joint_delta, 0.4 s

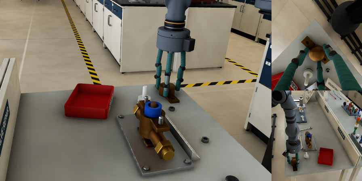R joints 6 16 44 132 -2 5 -113, 475 -119 25, 0 0 -100, -100 -1 0, 62. Torso joints 811. Camera 837 646 396, -28 -86 -42, -96 29 6

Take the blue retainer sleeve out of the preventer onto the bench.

R501497484504499514496506
